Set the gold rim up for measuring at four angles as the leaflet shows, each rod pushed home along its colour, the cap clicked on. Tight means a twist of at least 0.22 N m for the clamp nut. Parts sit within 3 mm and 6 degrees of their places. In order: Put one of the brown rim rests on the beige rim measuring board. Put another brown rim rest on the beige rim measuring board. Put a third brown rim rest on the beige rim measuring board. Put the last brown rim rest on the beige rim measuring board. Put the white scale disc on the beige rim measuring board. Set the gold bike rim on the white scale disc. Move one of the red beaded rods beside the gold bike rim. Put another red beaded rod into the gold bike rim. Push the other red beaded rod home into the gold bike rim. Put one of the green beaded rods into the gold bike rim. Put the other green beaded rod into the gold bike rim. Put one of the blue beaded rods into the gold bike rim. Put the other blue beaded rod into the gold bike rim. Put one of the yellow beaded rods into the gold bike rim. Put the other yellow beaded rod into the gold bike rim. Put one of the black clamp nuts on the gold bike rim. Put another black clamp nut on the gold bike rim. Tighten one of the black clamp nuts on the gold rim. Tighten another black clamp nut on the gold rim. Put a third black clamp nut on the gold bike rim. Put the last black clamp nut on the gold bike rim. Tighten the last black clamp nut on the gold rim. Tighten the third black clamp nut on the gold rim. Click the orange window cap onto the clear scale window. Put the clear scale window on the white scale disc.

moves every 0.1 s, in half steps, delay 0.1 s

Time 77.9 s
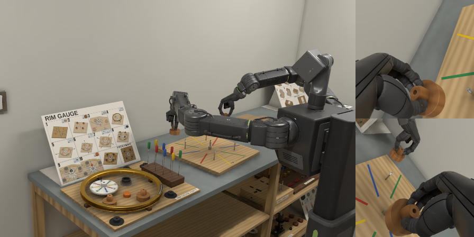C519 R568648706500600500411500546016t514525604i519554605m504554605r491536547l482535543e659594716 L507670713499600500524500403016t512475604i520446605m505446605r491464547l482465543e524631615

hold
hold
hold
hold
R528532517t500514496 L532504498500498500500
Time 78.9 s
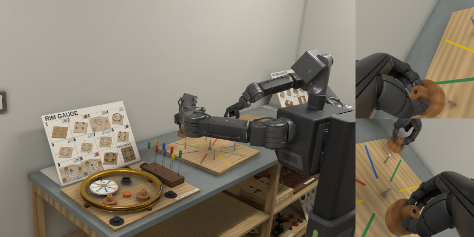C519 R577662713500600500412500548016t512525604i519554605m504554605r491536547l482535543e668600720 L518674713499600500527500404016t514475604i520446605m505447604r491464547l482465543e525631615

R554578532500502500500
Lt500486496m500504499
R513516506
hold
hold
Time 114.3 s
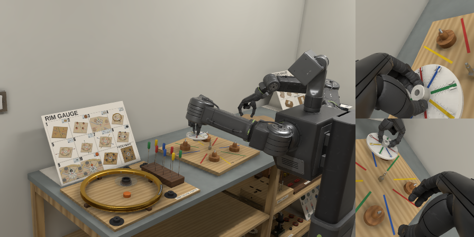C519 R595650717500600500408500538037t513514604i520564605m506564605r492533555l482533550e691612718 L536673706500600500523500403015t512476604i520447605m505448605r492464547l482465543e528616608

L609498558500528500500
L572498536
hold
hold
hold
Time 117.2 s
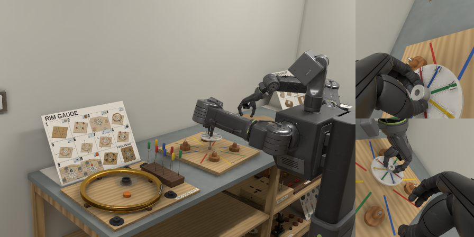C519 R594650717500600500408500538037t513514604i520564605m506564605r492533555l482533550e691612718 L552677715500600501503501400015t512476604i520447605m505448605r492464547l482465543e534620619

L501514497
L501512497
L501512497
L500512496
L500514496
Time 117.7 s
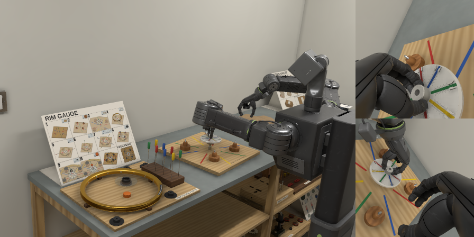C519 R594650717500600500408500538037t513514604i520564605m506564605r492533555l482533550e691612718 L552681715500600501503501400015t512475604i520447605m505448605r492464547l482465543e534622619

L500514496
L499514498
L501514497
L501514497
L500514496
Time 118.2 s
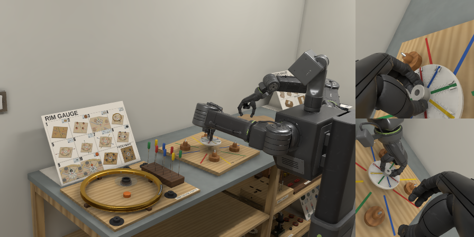C519 R594650717500600500408500538037t513514604i520564605m506564605r492533555l482533550e691612718 L552684715500600501503501400015t512475604i520447605m505448605r492464547l482465543e534624620

L500514496
L500514496t503485496i498510497
L501514497
L501514497
L501512497
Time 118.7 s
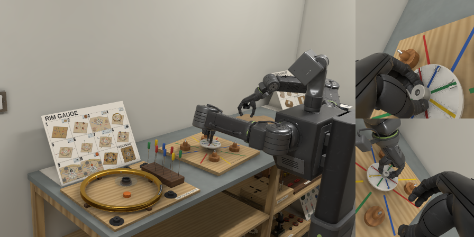C519 R594650717500600500408500538037t513514604i520564605m506564605r492533555l482533550e691612718 L552687715500600501503501400015t514476604i520447606m505449605r492464547l482465543e535626620

L500510496
L500506496
hold
L501500497
Lt501485495
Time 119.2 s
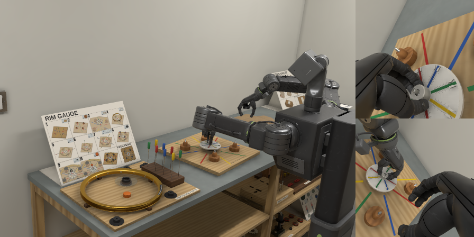C519 R594650717500600500408500538037t513514604i520564605m506564605r492533555l482533550e691612718 L552689715500600501503501400015t514476604i520446606m505449605r492464547l482465543e535627620

hold
hold
Lt500490497i499506498m500504498
Lt500498500i500501500m500501500
Lt500501500i500499500m500499500
L500498496t500501500i500499500m500499500
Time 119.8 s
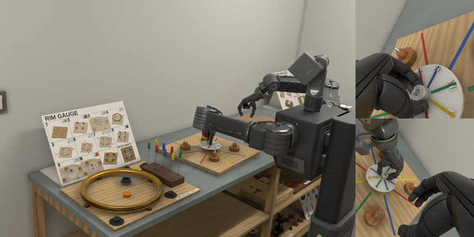C519 R594650717500600500408500538037t513514604i520564605m506564605r492533555l482533550e691612718 L552689715500600501503501400017t513476604i520446606m505448605r492464547l482465543e535627620

Lt500501500i500498500m500498500
Lt500502500i500498500m500497500
Lt500506500i500493500m500492500r500500501l500500501
Lt500507500i500492500m500490500r500503503l501502502
Lr500502505l500502504
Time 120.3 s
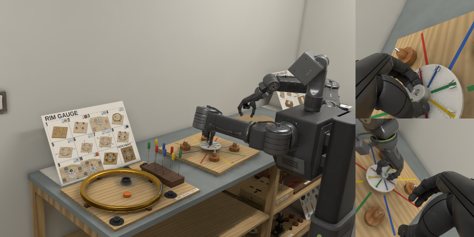C519 R594650717500600500408500538037t513514604i520564605m506564605r492533555l482533550e691612718 L552689715500600501503501400025t513480605i520442606m505443605r492464547l482465543e535627620

Lr500501503l500501503
Lr500500502l500500502
Lr500500502l501500501
R494492491 L499490496l500500501
R474470474 L490460496500496500500r500500502l500500501e499474498
R449452454 L469438493500490500500r500500502l500500501
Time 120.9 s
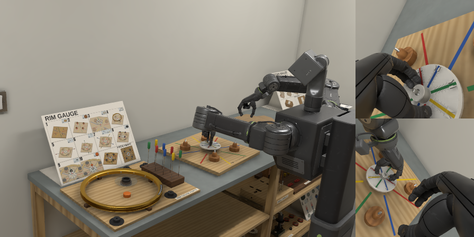C519 R594649717500600500408500538037t513514604i520564605m506564605r492533555l482533550e691611718 L552689715500600501503501400037t513485605i520436606m505436605r492466553l482467547e535627620

R425452435 L431438489500476500500l500500501
R409464422e392446504 L392454483500464500500r500500502l500500501
R401482415e381450498 L364470479500456500500l500500501
R399498413e379456493 L354478479500452500500l501500501
R401514413e376468487 L351480478500450500500
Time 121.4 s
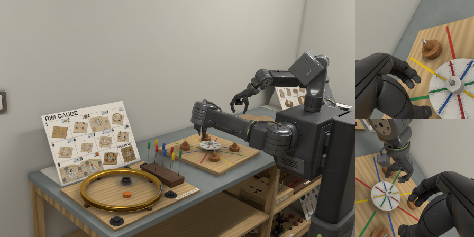C519 R580642706500600500408500538037t513514604i520564605m506564605r492533555l482533550e674603719 L538680714500600501519501402037t513485605i520436606m505436605r492467555l482467549e532622616

R409534418e380484485 L351480478500450500500
R424562429e394504488 L348480477500448500500
R442578448e418520494 L364484479500454500500
R468564468 L405488484501468502500
L451494490499482503500
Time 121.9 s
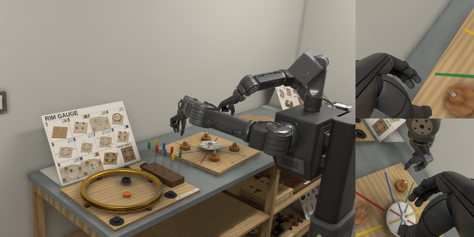C519 R563650692501600500408501538037t513514604i520564605m506564605r492533555l482533550e653599717 L509676710501600501550500414037t513485605i520436606m505436605r492467556l482467549e531622615

hold
R503502497500498500500
hold
hold
R499500498
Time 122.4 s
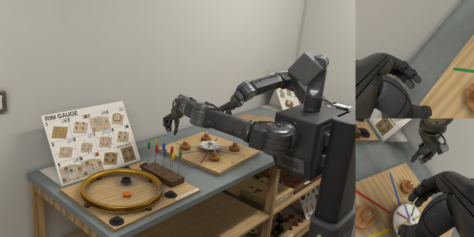C519 R561654690500600500407500538037t513514604i520564605m506564605r492533555l482533550e650601717 L502675709500600500557500418037t513485605i520436606m505436605r492467556l482467549e532622616

hold
hold
R502498499 L504498499
R502500499 L504498500
hold
R502500499
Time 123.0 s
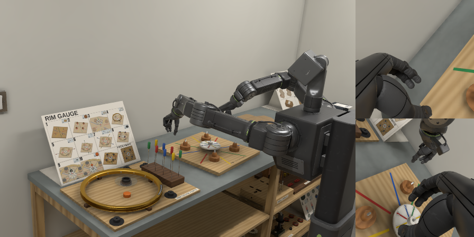C519 R561655690501600500407500538037t513514604i520564605m506564605r492533555l482533550e649601717 L502675709500600500557500418037t513485605i520436606m505436605r492467556l482467549e532622616

hold
hold
B500501500
B501508503
B502520507
L497498493 B502533511
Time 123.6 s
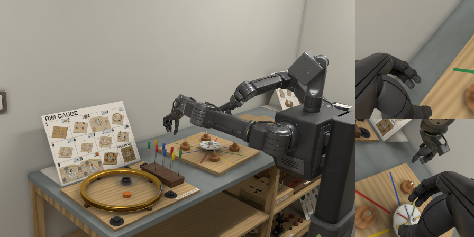C519 R561655690500600500407500537037t513514604i520564605m506564605r492533555l482533550e648601716 L502675709499600500557500418037t513485605i520436606m505436605r492467556l482467549e531622616

B503544515
L496498489502500499500 B504554519
B504561522
B504566523
B504567524
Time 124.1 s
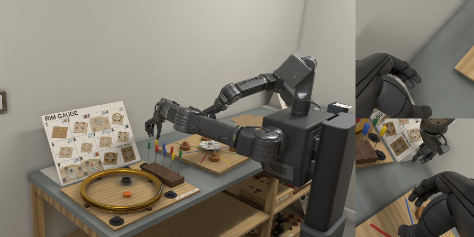C519 R538655669501600500405501532037t513514604i520564605m506564605r492533555l482533550e624601700 L478675685500600500562500421037t513485605i520436606m505436605r492467556l482467549e513622593

B505567523
B504564522
B504558520
B503550518
B503540514
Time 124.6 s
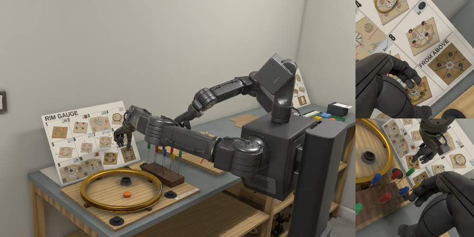C519 R508655637501600500403501524037t513514604i520564605m506564605r492533555l482533550e593601676 L447676648500600500568501426037t513485605i520436606m505436605r492467556l482467549e490622560

B502528510
B501514505
L506498504
hold
hold
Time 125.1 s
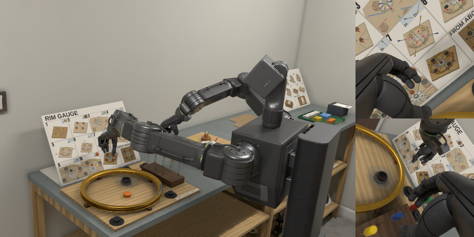C519 R498655624501600500402501521037t513514604i520564605m506564605r492533555l482533550e581601666 L437675634500600500570501429037t513485605i520436606m505436605r492467556l482467549e482622547

hold
hold
hold
hold
hold
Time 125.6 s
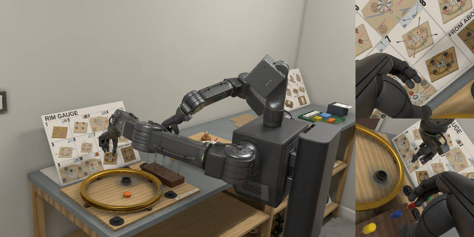C519 R498655625501600500402501521037t513514604i520564605m506564605r492533555l482533550e581601666 L437675634500600500570501429037t513485605i520436606m505436605r492467556l482467549e482622547

R497500456 L487508467500484500500
R490504409 L467516434500468500500
R483512371 L451524405500454500500
R482522357e402488432 L444528393500448500500
R483540360e399500426 L444528391500448500500
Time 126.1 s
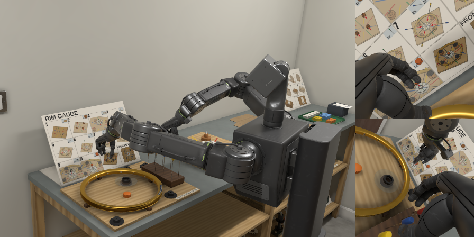C519 R497655615501600500402501522037t513514604i520564605m506564605r492533555l482533550e574600662 L433677627499600500578501438037t513485605i520436606m505436605r492467556l482467549e480622542

R487558371e403512425 L446528392500448500500
R490582390e410534431 L447528394500448500500
R492602410499500503500e420552439 L449526400500450500500
R494622436e431572452 L462518427500462500500
R498626458e449576469
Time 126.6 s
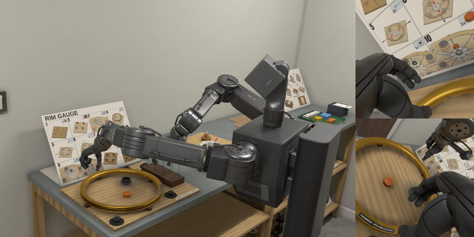C519 R493667591501600501402501522037t513514604i520564605m506564605r492533555l482533550e555603648 L422683607500600501595501469037t513485605i520436606m505436605r492467556l482467549e476622531

R501596476
L503500497
hold
R504506500
hold
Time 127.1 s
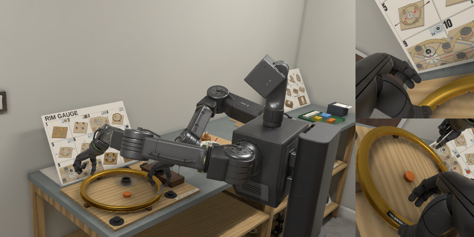C519 R493684585500600500402500522037t513514604i520564605m506564605r492533555l482533550e548613644 L419685602500600500598500478037t513485605i520436606m505436605r492467556l482467549e476622530

R503500501
hold
hold
R503498501
R503498503
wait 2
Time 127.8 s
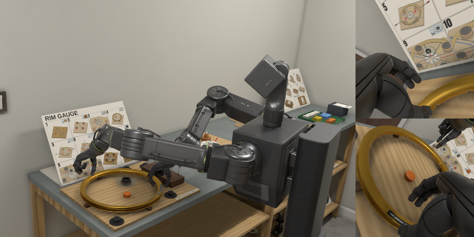C519 R493685586500600500402500522037t513514604i520564605m506564605r492533555l482533550e548613644 L419685601500600500598500478037t513485605i520436606m505436605r492467556l482467549e476622530

hold
hold
R504516500 L504516500
R506534500 L504536500497498499500
R506552500 L504552500e504526522
R504556500 L504554500
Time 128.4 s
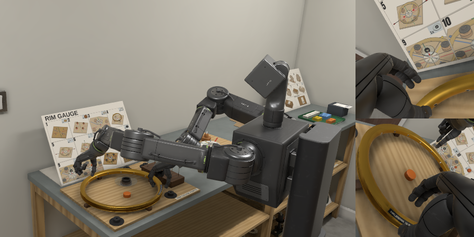C519 R493687586500600500402500522037t513514604i520564605m506564605r492533555l482533550e548614644 L419687601500600500598500478037t513485605i520436606m505436605r492467556l482467549e476624530

R504542500 L504540500500500500500
L504522500
hold
hold
R503500501
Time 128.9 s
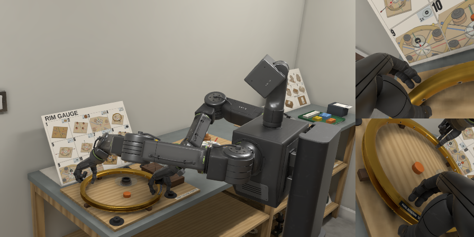C519 R493694586500600500402500522037t513514604i520564605m506564605r492533555l482533550e547619644 L419694602500600500598500479037t513485605i520436606m505436605r492467556l482467549e476627532

hold
hold
hold
Rt500505500i500495500m500495500 Lt500495500i500507500m500505500
R502498499
Ri500495500m500495500 Lt500495500i500507500m500505500
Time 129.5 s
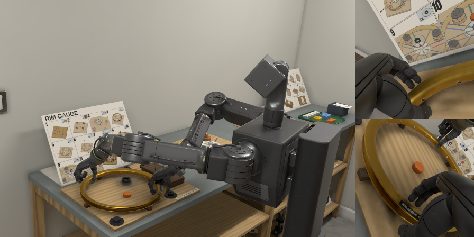C519 R493694586500600500402500522035t513515604i520563605m506563605r492533555l482533550e547620644 L419694602500600500598500479035t513484605i520437606m505437605r492467556l482467549e476627532

Rt500504500i500495500m500495500 Lt500495500i500507500m500505500
Ri500495500m500495500 Li500507500m500505500
Rt500504500i500495500m500495500 Lt499495500i500507500m500505500
Rt500504500i500499500m500499500 Lt499495500i500506500m500505500
Rt500504500m500501500 Lt500495500i500504499m500505500
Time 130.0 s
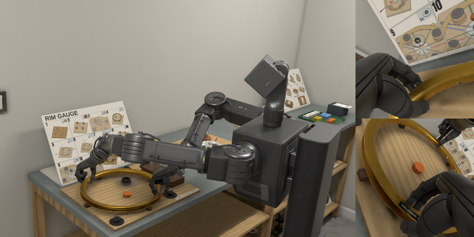C519 R493694586500600500402500522021t513521604i520555606m506555606r492533555l482533550e547620644 L419694602500600500598500479017t513477605i520449606m505445605r492467556l482467549e476627532

Rt500504500 Lt500500499m500506500
Rt500504500 Lt500495498i499505498m500501499
Rt500504500 Lt501488497i498509498m500503498r500500498l500500499
Rt500501500i499499500m500499500 Lt502481494i498511496m500505496l500500498
Rt500506498i499495499m500496499r500500499 Lt502481494i497512496m500506497r500500497
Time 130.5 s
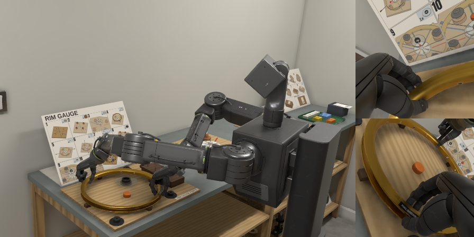C519 R493694586500600500402500522017t513527605i520556606m506556606r492533555l482533550e547620644 L419695602500600500598500479011t513475604i521451606m505451605r492466555l482467549e476627532

Rt501512496i499492498m499492497r500500498l500500498 Li497512495l500500498
Rt502516494i499490497m499491496r500500497 Lm500503499r500500498l501500498
Rl501500498 Lr500500498
R504488500t502516494i499491497m500492497r500500498l501500498 L504486499i498511496m500502499r500500498l500500498
R504470500r500500498 L504470499
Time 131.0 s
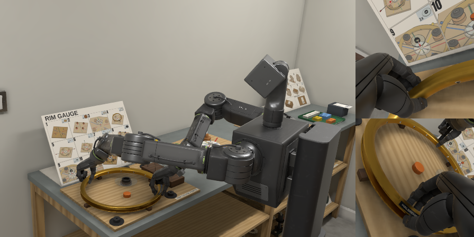C519 R493694586500600500402500522012t513529604i520554605m505554604r492533553l483533548e547620644 L419695602501600500598499479007t513473604i520453605m505454603r492467552l483467546e476627532

R503444501t501515495r500500498l500500498e511458506 L502444499r500500498l500500498
R503418501r500500498l500500498 L502416499
R504398499 L503396501r500499498l500499499e501452493
R504384499r500500498l500500498 L504382500e503444492
R504378499 L504376500e505444496
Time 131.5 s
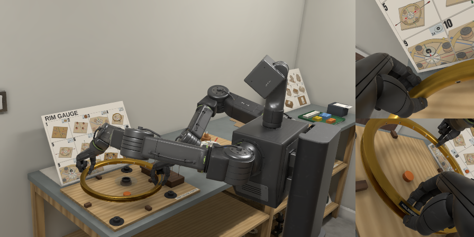C519 R493681586499600500402499522011t513529604i520553605m506554604r492533550l482533545e549612644 L419682602501600500598499479007t513473604i520453606m505454603r492466549l482466544e476622530

R504376500 L504374499e507444497
R504376500r499501499l500501499 L504374499r499499499l500499499e509446501
R504376500e536416492 L504374499
R504396499e532424489 L504394500
R504430499e524446490 L504428500
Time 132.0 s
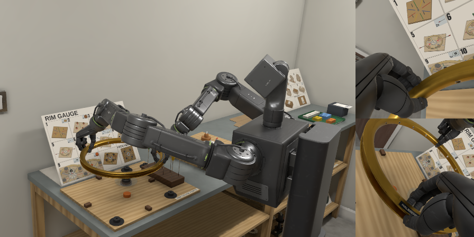C519 R493658586499600500402499522011t513529604i520553605m506554604r491534548l482534543e554598645 L419658601500600500598499479007t513473604i520453606m505454603r491465548l482465543e477610528

Rr500501499l500501500
Lr500499499
hold
hold
hold
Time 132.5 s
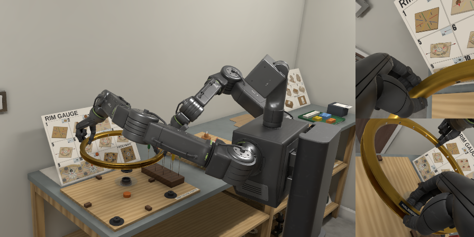C519 R493652586500600500402500522011t513529604i520553605m506554604r492535547l482535543e557591643 L419652602501600499598499479007t513473604i520453606m505454603r491464547l482465543e478607529

hold
hold
R504500499 Lt501482493i498510496m499502499
hold
hold
R506498500
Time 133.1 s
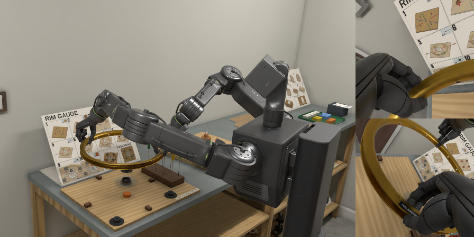C519 R493652586500600500402500522011t513529604i520553605m506554604r492535547l482535543e557591643 L419652602501600499598499479007t513473604i521453605m505453603r491464547l482465543e478607529

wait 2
R504498500
hold
B501494495
B501484485
B502471474
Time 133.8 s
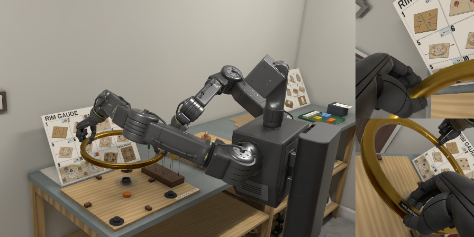C519 R494652587500600501403500523011t513530604i520553605m506554605r492535547l482535543e558591644 L420652603501600500598499478007t513473604i521453605m505453603r491464547l482465543e478607530

B502460464
B503450455
B503442447
B503436441
B502432438
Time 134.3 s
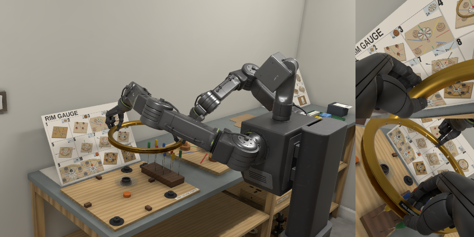C519 R515652623500600500407500537011t513530604i520553605m506554605r492535547l482535543e583591666 L444652650500600499593499464007t513473604i521453605m505453603r491464547l482465543e489607564

B502430436
B502431437
B502434439
Lt500482494m500501500 B502439444
B502447451
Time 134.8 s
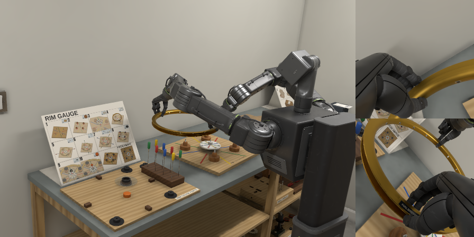C519 R554652667499600500417499556011t513530604i520553605m506554605r492535547l482535543e629591694 L491652709500600499583499444007t513473604i521453605m505453603r491464547l482465543e515607614

Rt503515494i498491497m499493498r500501500 B502456460
B502467470
B502479481
B501491491
hold
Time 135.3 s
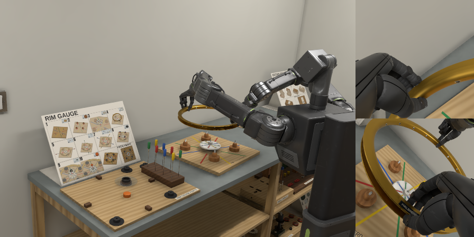C519 R578652686499600500424499565011t513530604i520554605m505554605r492536547l482535543e660591705 L520652735500600499576500435007t513473604i521453605m505453604r491464547l482465543e536607642

hold
hold
Rt501514495i499490497
hold
hold
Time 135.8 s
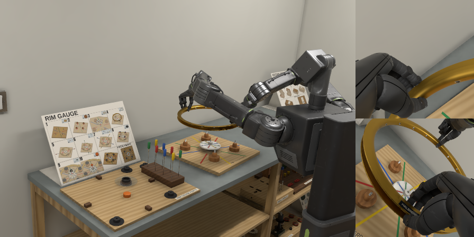C519 R577652685500600500424499565011t513530604i520554605m505554605r492536547l482535543e660591705 L519652734500600499576499435007t513473604i521453605m505453604r491464547l482465543e536607642

hold
hold
R515530516500488500500 L496530491500488500500
R529562534500478500500 L494560485500478500500
R539590549500468500500 L492590480500468500500
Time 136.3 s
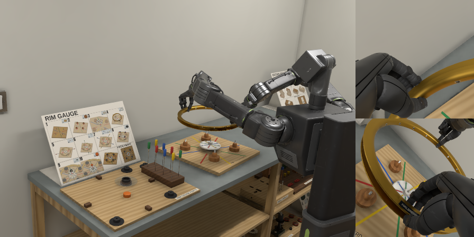C519 R577654686500600500423499563011t513530604i520553605m505554605r492536547l482535543e661592706 L519654734500600499578499437007t513473604i521453605m505453604r491464547l482465543e536607642

R542600556500466500500e560568547 L491598478501466502500
R542604556500464500500e559568541 L490600476501464502500
R539604555500464500500e557568535 L493600471501464502500i497511496m500503498
R537604556500464500500e553570530 L494598470503464501500
R536598557500466500500e548562524 L497596471501466502500
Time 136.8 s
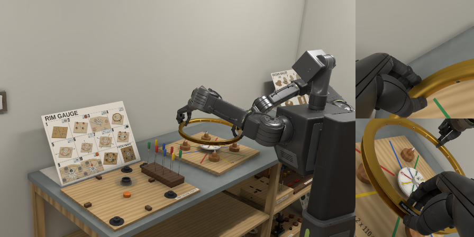C519 R585673697499600501410499544011t513529604i520553605m505554605r492536547l482535543e672604714 L517674730500600499591499458007t513472604i521453605m505453604r491464547l482465543e535615644

R526572543502474499500 L498570479501476502500
hold
R507514508 Lt500482493m500501499
R504502499500498500500
L500496496
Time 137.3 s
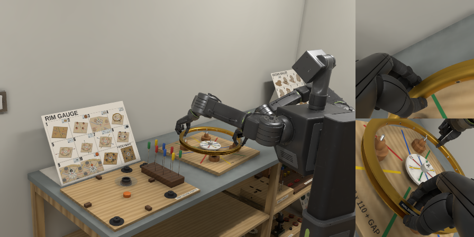C519 R588685704499600501405499531011t513530604i520553605m505554605r492536547l482535543e678612717 L516685727500600500595500470007t513473604i521453605m505453603r491464547l482465543e535620645

hold
hold
R502502499497502499500 L500502500498500501500
R501506502494500500500 L498506501494500502500
R499508503492500501500 L496508501493500503500
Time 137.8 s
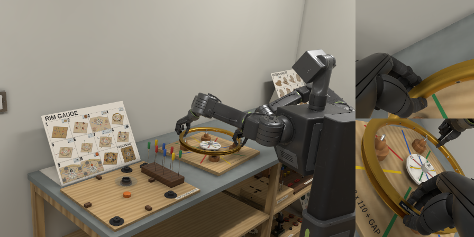C519 R588685704499600501405499530011t513530604i520553605m505554605r492536547l482535543e678613717 L516685726500600499596500470007t513473604i521453605m505453603r491464547l482465543e535621645

R500510504 L496510501
R501510502 L498510501
R502512499 L499510498
R501512497 L499510498
R501514497 L499512498
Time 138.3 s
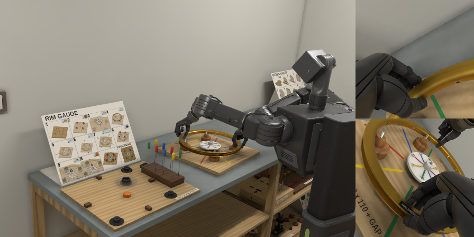C519 R588688705498600497405499530011t513530604i520553605m505554605r492536547l482535543e678615718 L516688727499600496596500471007t513473604i521453605m505453603r491464547l482465543e537623647

R501514497 L499512498
R501514497 L499512498e507504508
R501510497 L499508498
hold
hold
